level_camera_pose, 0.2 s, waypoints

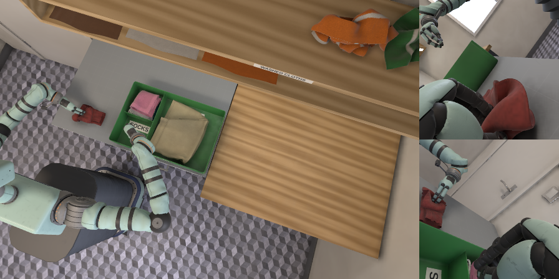R -365 1100 273, -18 95 25, -57 -31 76, 0, tips 9 36 103, 18 41 105, 3 42 106. L -705 1271 420, 33 94 -8, -83 33 45, 11, tips 13 -28 104, 18 -50 105, 3 -52 104. Base. Camera 2073, 0 98 21, 100 0 0
R409775318482595525443469576000t500500500i500500500m500500500 L324818355533594492417533545011t500500500i500500500m500500500 B500500500

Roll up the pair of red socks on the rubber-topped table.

Rt500502499i500498500m500499500 L324818355538592490419538543000t503474488i499516492m500509497 B500501500
